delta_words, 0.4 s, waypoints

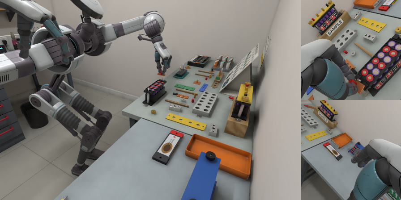R -300 135 498, 1 100 0, 98 -1 -19, 119, tips 21 -14 152, 30 130 154, 6 130 155. L 78 358 1010, -1 100 9, -70 -7 71, 0, tips 21 -45 153, 24 -72 155, 9 -56 79. Base. Camera 1296, 1 49 87, 100 -2 0

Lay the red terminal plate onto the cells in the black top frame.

R down 1 near 1 cw 1t500500500 L left 5 down 9 near 34 cw 22 tipleft 1 open 1t502487496i502513495m500501501 B500500500
